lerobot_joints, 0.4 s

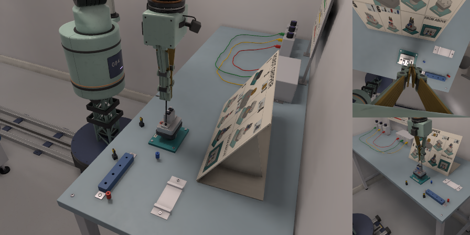R joints 36 33 104 0 43 138, 634 -434 202, 0 0 -100, 13 -99 0, 3. Torso joints 159. Camera 928 -1038 629, -31 73 -61, 91 41 2
{"j1.pos": 35.5, "j2.pos": 33.0, "j3.pos": 104.4, "j4.pos": -0.5, "j5.pos": 42.6, "j6.pos": 137.5, "grip.pos": 2, "t1.pos": 158.8}

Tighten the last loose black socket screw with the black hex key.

{"j1.pos": 35.1, "j2.pos": 31.3, "j3.pos": 103.9, "j4.pos": -0.5, "j5.pos": 44.9, "j6.pos": 100.3, "grip.pos": 0, "t1.pos": 158.9}
